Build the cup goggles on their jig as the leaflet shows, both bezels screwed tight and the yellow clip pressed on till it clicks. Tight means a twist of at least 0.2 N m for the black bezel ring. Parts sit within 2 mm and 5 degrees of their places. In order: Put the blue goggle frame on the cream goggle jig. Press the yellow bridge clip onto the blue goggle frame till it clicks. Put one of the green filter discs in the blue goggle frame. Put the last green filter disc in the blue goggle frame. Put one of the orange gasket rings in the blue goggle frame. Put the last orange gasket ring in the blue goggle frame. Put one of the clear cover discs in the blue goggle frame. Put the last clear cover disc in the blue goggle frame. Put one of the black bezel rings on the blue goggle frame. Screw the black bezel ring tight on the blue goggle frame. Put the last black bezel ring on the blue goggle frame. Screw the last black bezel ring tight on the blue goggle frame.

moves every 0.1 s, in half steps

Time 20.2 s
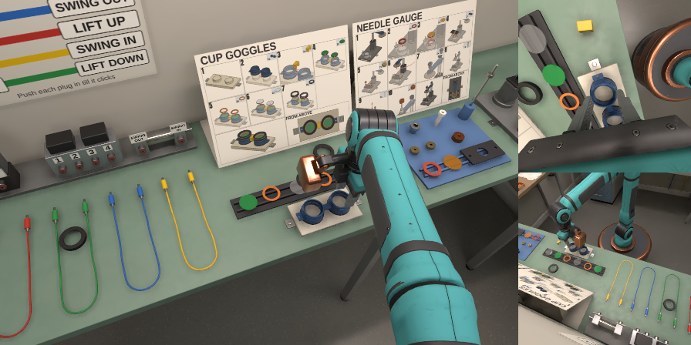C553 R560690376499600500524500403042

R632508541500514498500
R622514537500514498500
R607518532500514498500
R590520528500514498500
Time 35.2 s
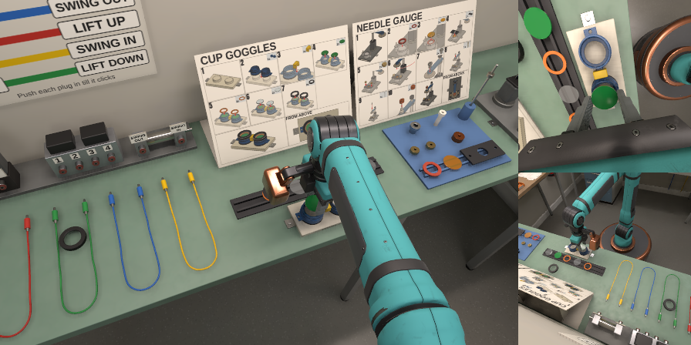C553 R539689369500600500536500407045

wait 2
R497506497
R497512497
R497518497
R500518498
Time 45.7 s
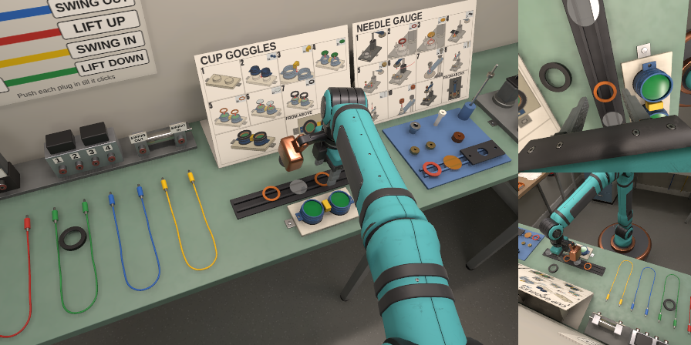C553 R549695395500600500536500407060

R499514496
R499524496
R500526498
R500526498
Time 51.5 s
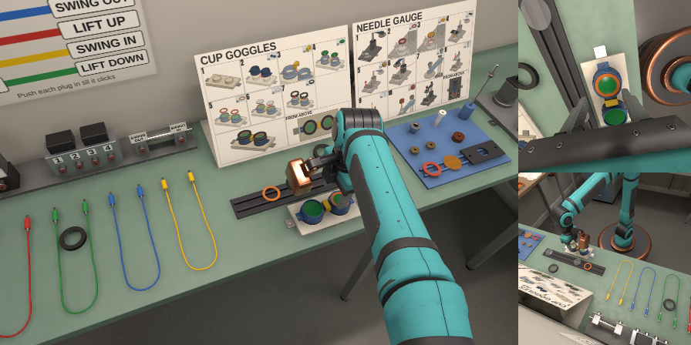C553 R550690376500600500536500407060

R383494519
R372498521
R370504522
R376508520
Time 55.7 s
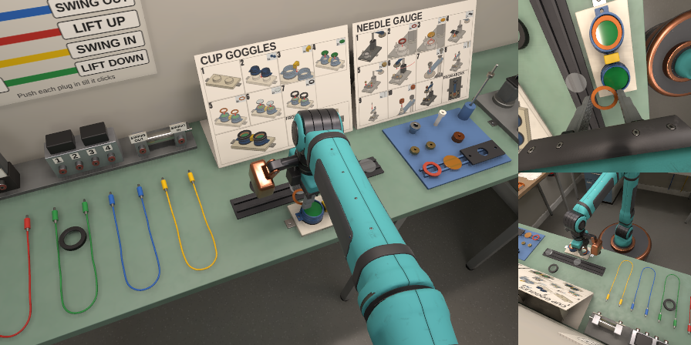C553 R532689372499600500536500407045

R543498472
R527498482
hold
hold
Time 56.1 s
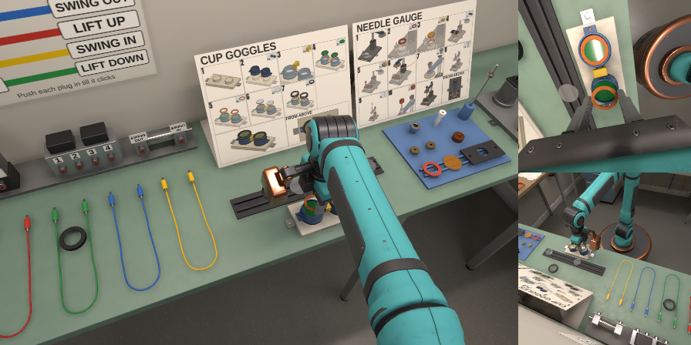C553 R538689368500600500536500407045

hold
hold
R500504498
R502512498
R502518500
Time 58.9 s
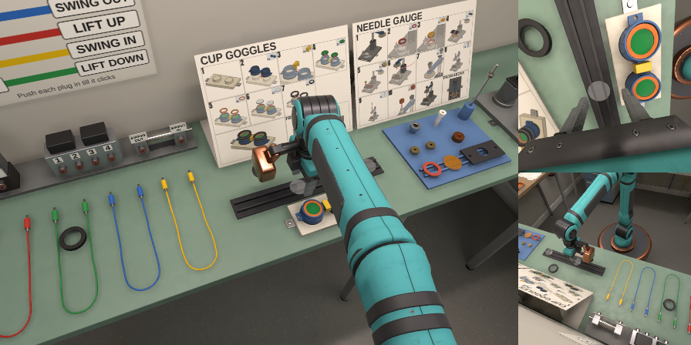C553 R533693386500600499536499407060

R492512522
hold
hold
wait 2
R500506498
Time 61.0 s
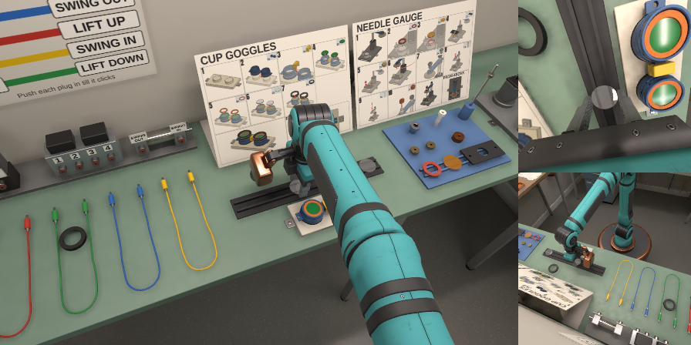C553 R531701388500600500536500407045

hold
R500498498
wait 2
R500488498
R501474496
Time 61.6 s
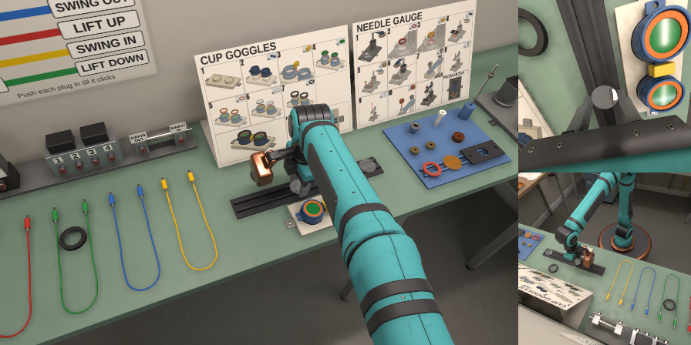C553 R532701389500600500536500407045

R503454487
R509440474
R517438447
R526446423
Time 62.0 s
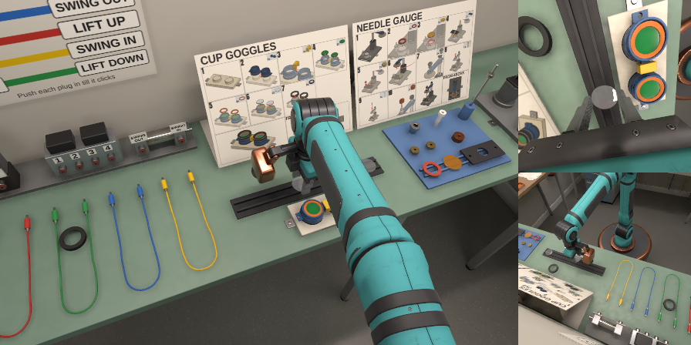C553 R533693386500600501536500407045

R531464407
R532480409498500500500
R525492425
R517498445
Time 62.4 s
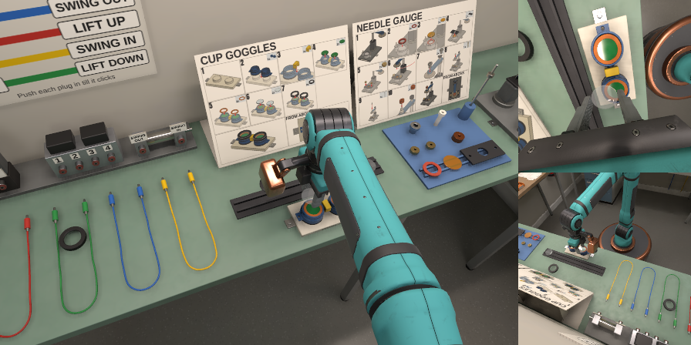C553 R537689374500600501536501407045

R509498467
hold
hold
hold
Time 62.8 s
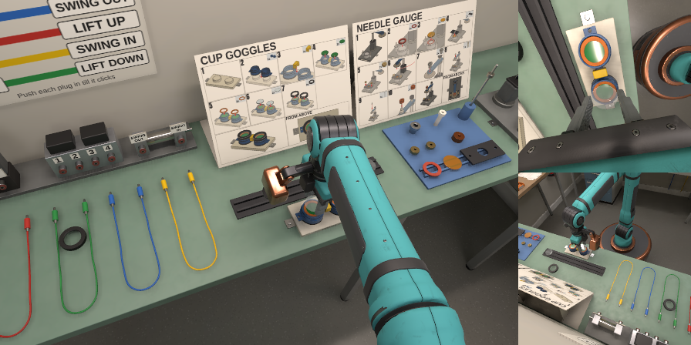C553 R538689368500600500536500407045

R502498498
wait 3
R500506498
R497512497
R497518497
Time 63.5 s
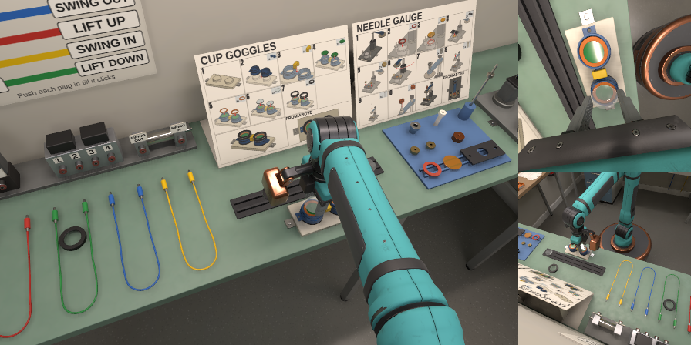C553 R538690368500600500536500407045

R497518497
R500516498
R500514498
hold
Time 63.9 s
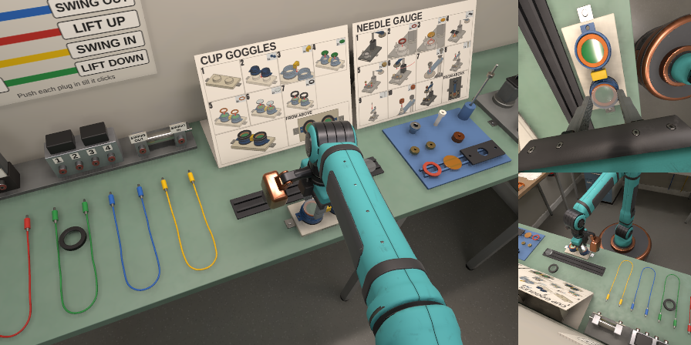C553 R538693368500600500536500407045

hold
hold
hold
R502498498502500500515
hold
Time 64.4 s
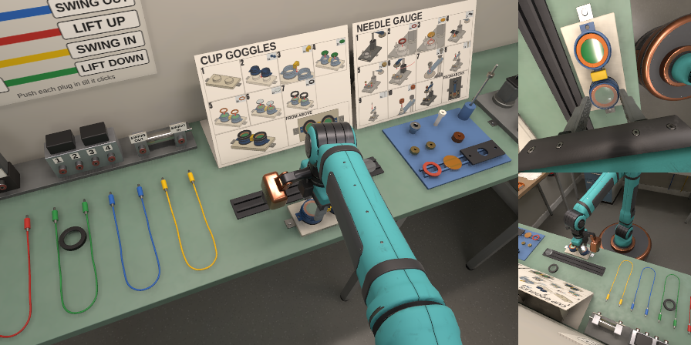C553 R538694368500600500536500407059

hold
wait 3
R502490502
R507482505
R523476520
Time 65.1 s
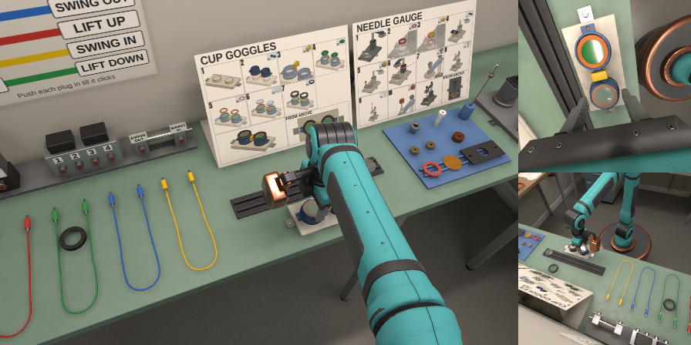C553 R539693368500600500536500407060

R538478535
R561484555
R577490572
R591494583
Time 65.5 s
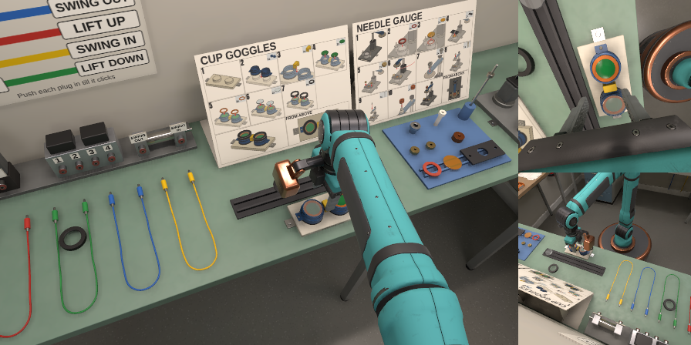C553 R544690374500600500536500407060

R602498593500502500500
R606500596
R609502597
R604506594
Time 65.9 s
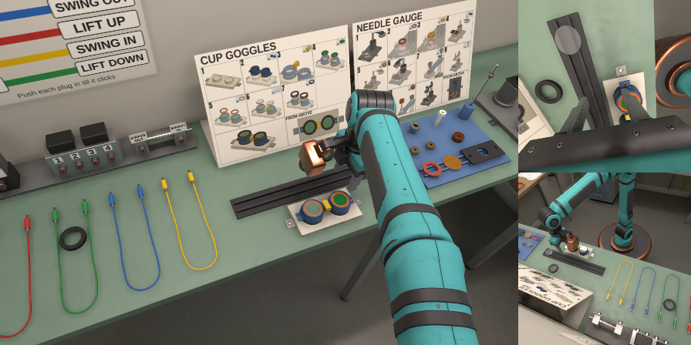C553 R562690390499600500535500406060

R596512588
R584518576
R571520563
R551516546
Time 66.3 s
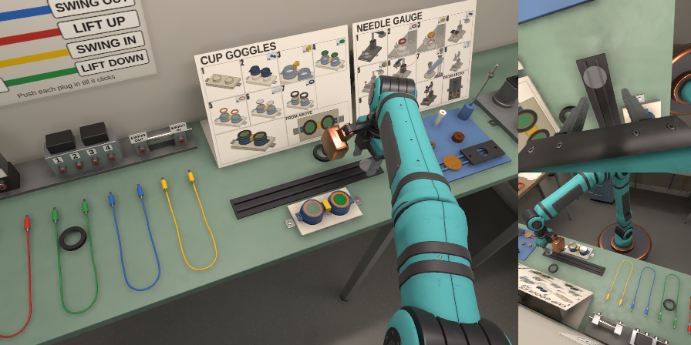C553 R576693403499600500535500406060

R535512531
R520506518
hold
hold
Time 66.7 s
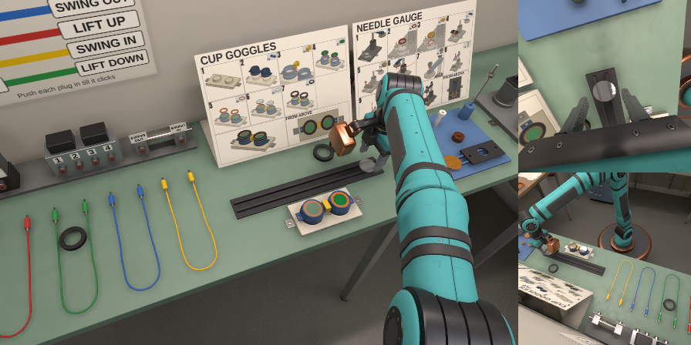C553 R581695407500600500535500406060

hold
hold
R498506498
R497516497
R497524497
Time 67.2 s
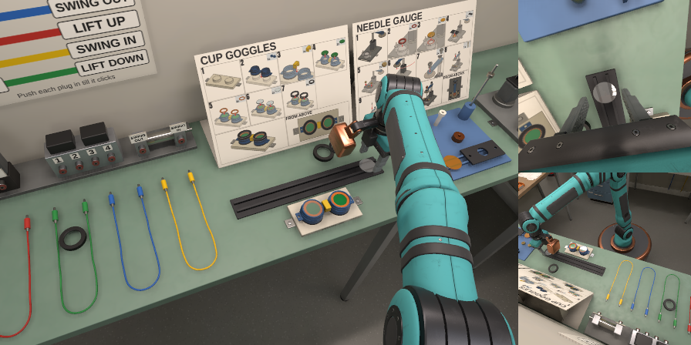C553 R581696407500600500535500406060

R499528496
R500524498
R500520498
hold
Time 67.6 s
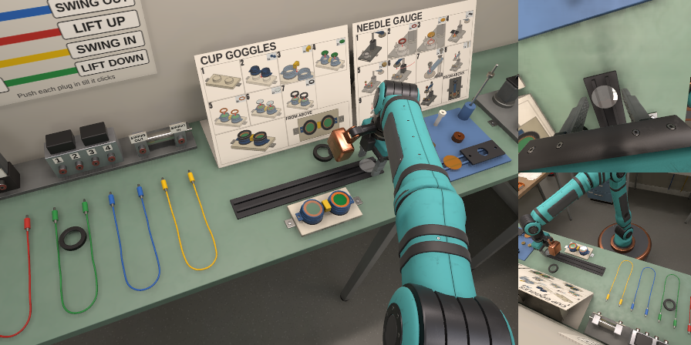C553 R581700407500600500535500406060

hold
hold
R498498498500498500481
hold
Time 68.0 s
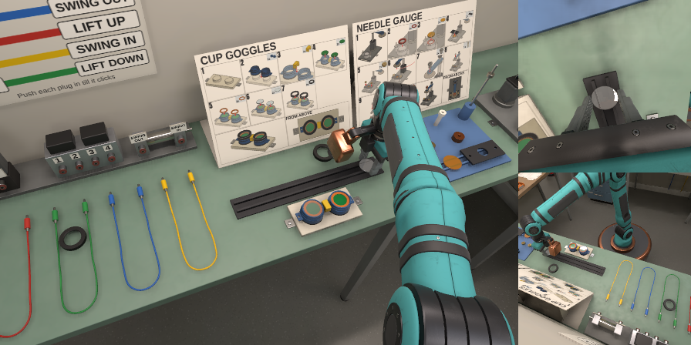C553 R581701407500600500535500406045

hold
R499498496500500500500
R499498496500500500494
hold
hold
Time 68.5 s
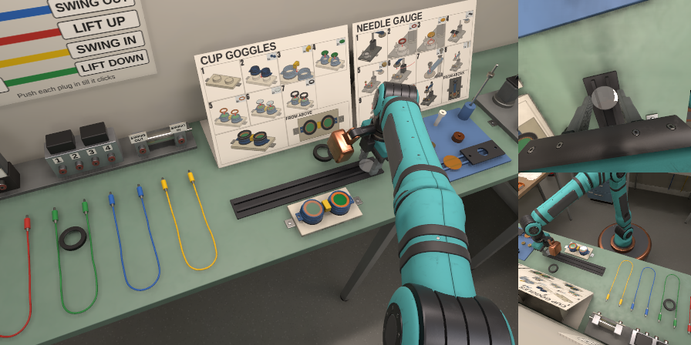C553 R581701407500600500536500407045

R500488498
R497476497
R494458491
R486442483
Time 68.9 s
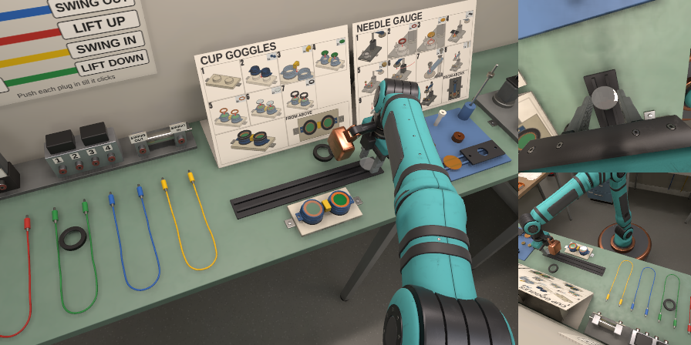C553 R580698407500600500536500407045

R471438459
R452442437
R434458410
R421476396
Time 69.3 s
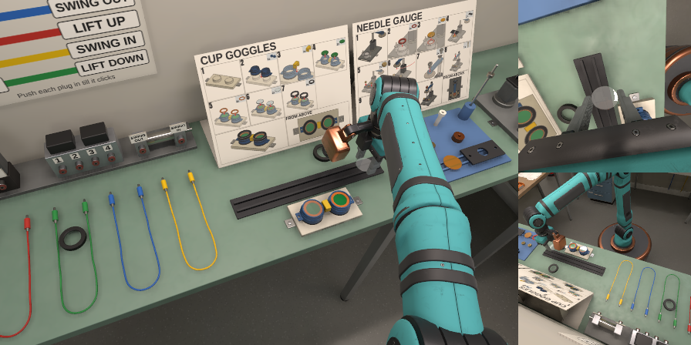C553 R573690398500600500536500407045

R417490391
R420496394
R431498406
R442498420
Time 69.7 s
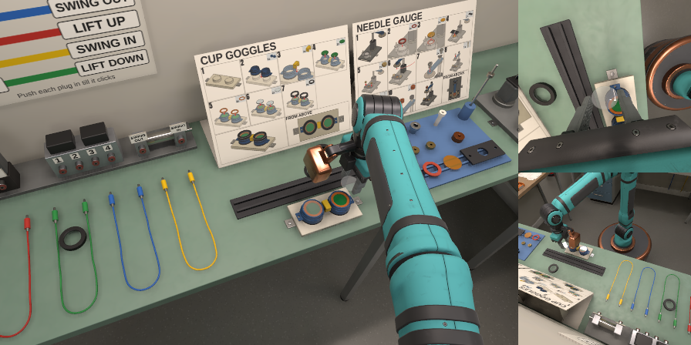C553 R561689382500600500536500407045

R456498438
R468498456
R480498474
hold
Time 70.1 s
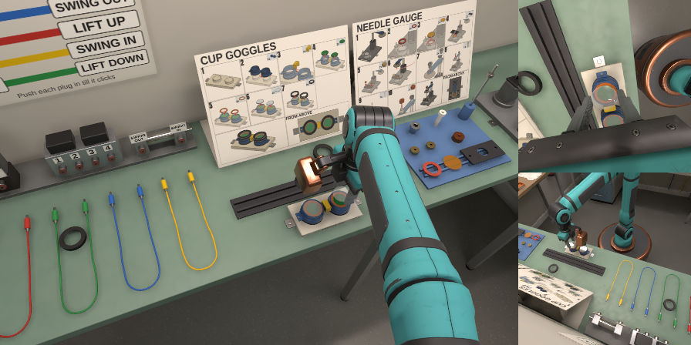C553 R556689376500600500536500407045

hold
hold
hold
R501504496
R501512496
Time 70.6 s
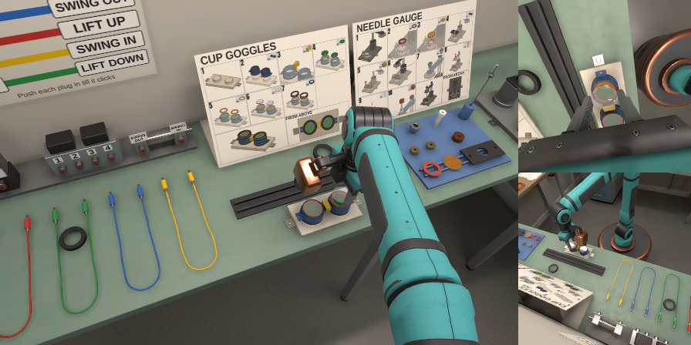C553 R556689375500600500536500407045

R501518496
R500518498
R500516500
R500512500
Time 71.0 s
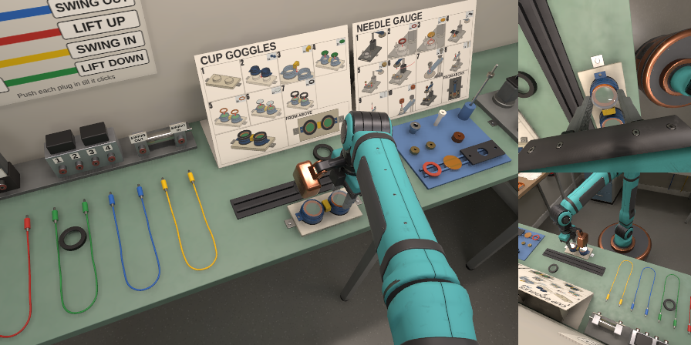C553 R556693375500600500536500407045

R500508498
hold
hold
hold
R500498498500500500515
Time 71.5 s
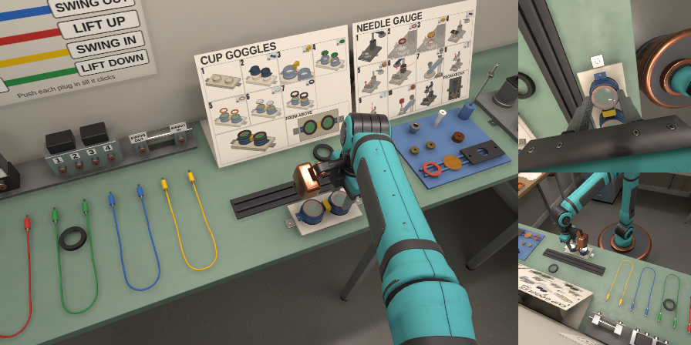C553 R556694375500600500536500407045

hold
hold
hold
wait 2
R498488500500490500500
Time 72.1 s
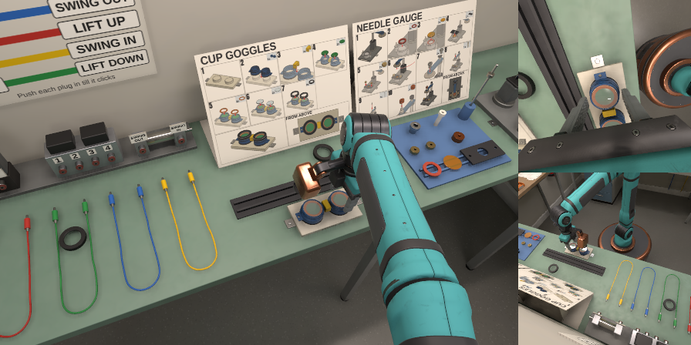C553 R556694375500600500536500407060

R498480509500478500500
R496476528500468500500
R494478550502464500513
R492484579502464500500
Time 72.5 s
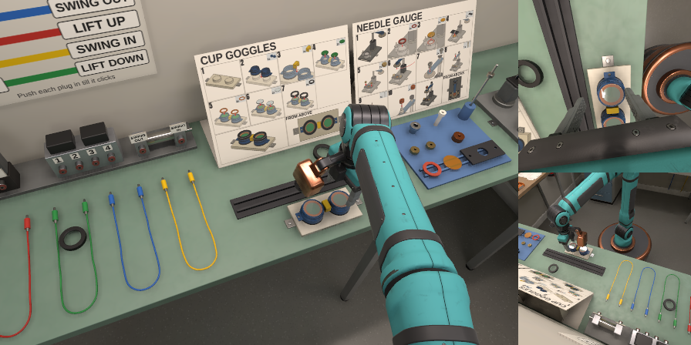C553 R556691380500600500550500413073

R489492603500462500500
R487496621500462500500
R488502634500462500500
R488508634500464500500
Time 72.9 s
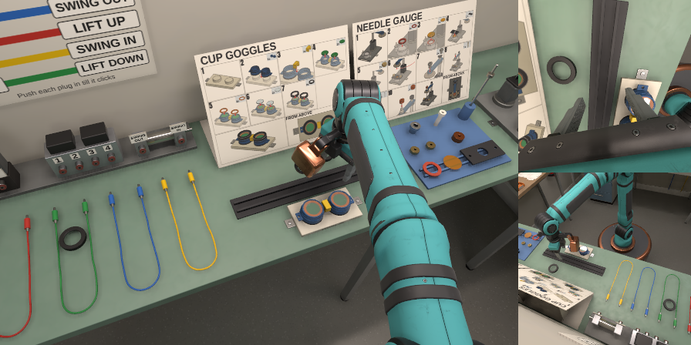C553 R554690398500600500566500425073

R488516627502464500500
R488522609502464500500
R489524590502464500500
R491520565502468500500
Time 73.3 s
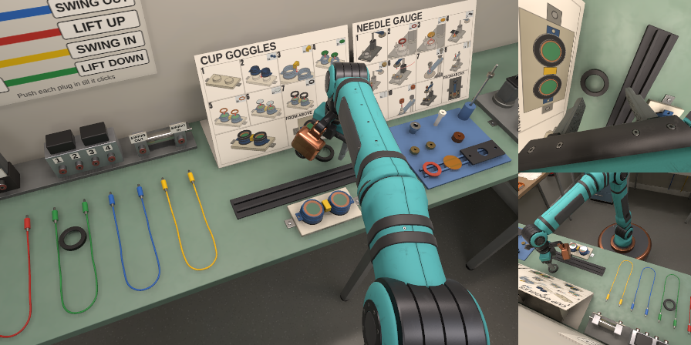C553 R552694416500600500580500439073

R494516546500474500500
hold
R498504511500492500500
R498500502
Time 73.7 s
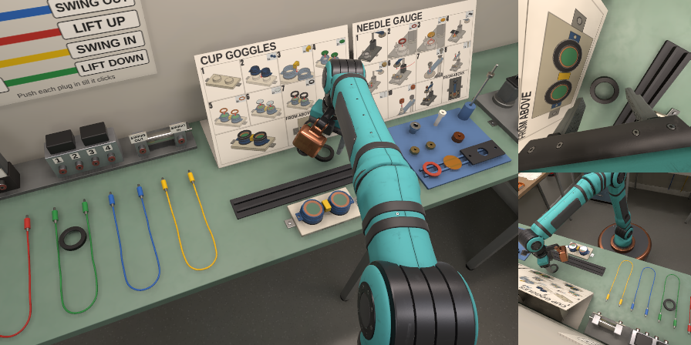C553 R552696420500600499585500447073

hold
hold
R500508498
R499518496
R499528496
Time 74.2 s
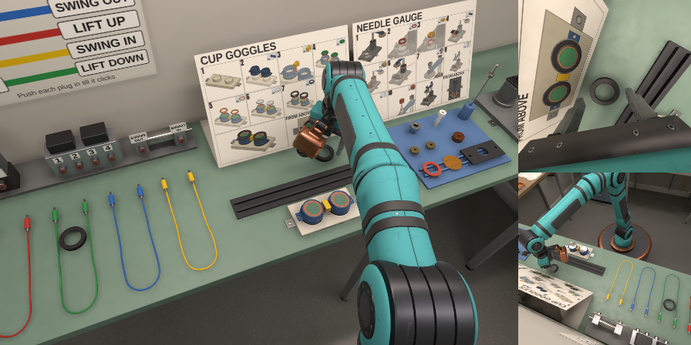C553 R552697420500600500585500447073

R499532496
R498528498
R498524498
hold
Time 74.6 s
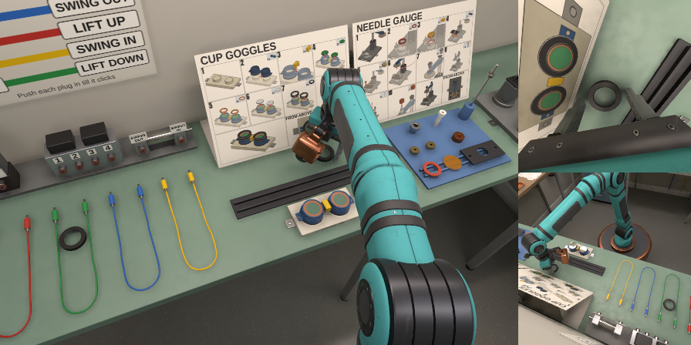C553 R552702420500600500585500447073

R500506498
hold
hold
R500496498502500500475
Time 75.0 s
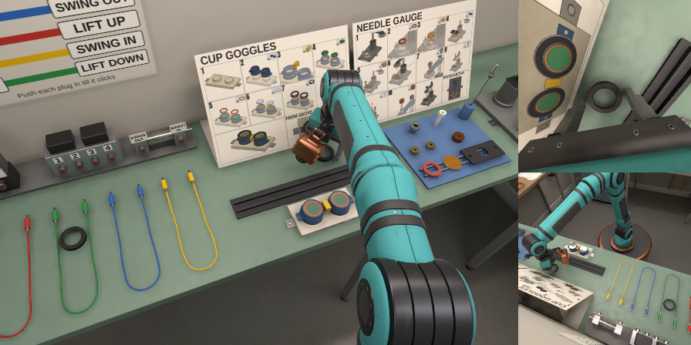C553 R552703420500600500585500447073

hold
hold
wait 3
R499486496
R499472496500498500500
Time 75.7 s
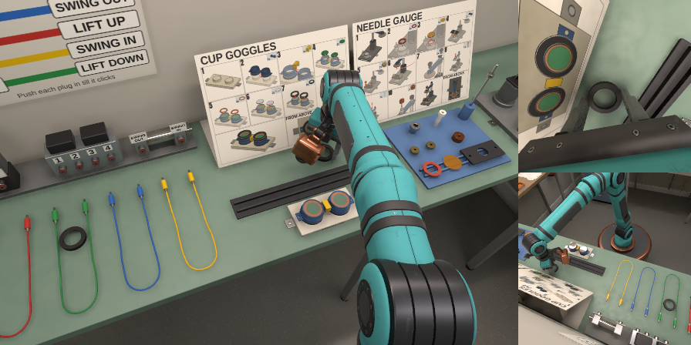C553 R552703420500600500585500447058

R498448492500494500500
R500430482500490500500
R504422450500488500500
R506426415500486500500
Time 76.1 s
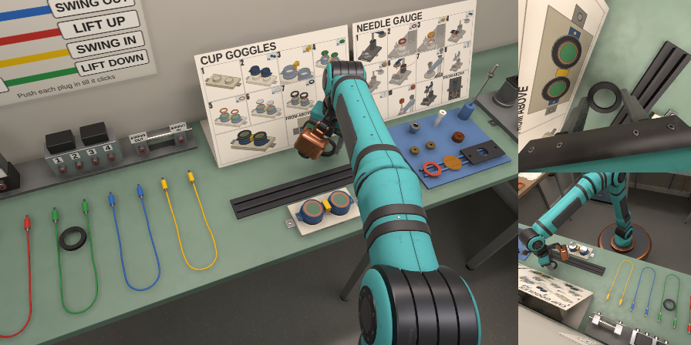C553 R552694418500600500587500451058

R511446379500486500500
R513468358500486500500
R515486350500486500500
R513494350498486500500
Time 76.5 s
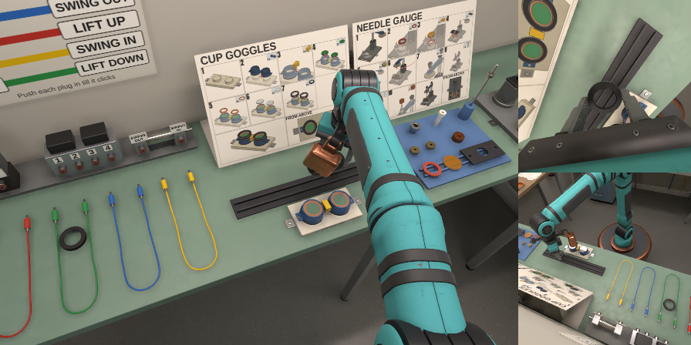C553 R554688399500600501590501457058

R512496365498484500500
R510498383498486500500
R508498412500486498500
R505498438500490498500
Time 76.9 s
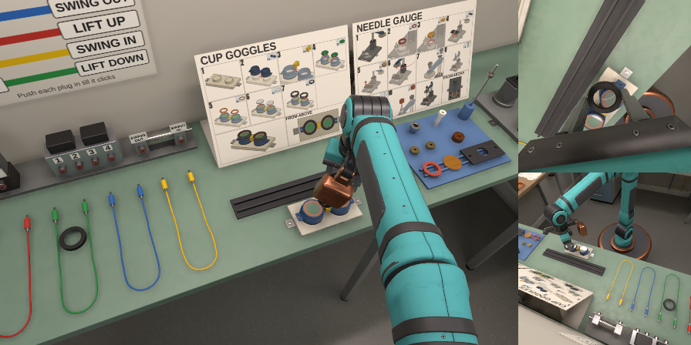C553 R556688380499600500594501465058

R502498463
hold
hold
hold
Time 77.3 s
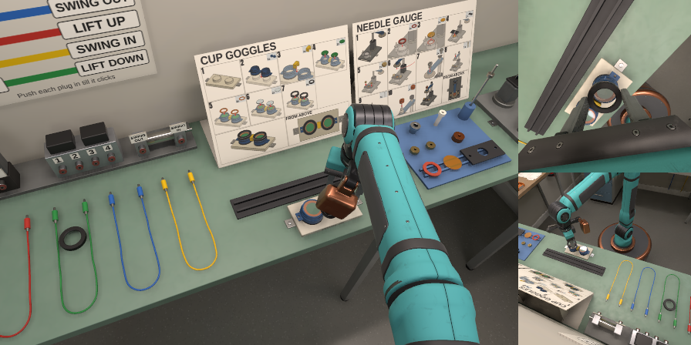C553 R556688375500600500594500467058

hold
R502506498
R502516498
R502522498
R500524498
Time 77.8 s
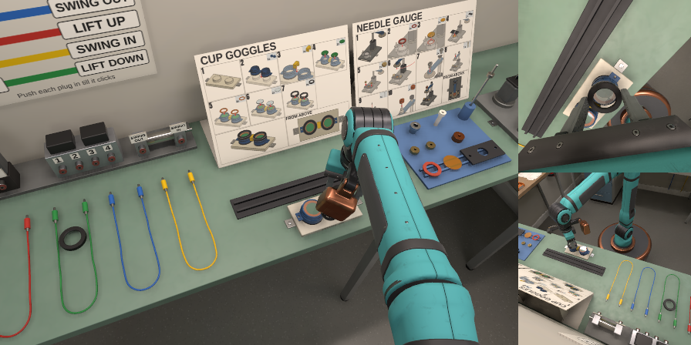C553 R556690375500600500594500467058

R500520498
R500516498
R500510498
hold
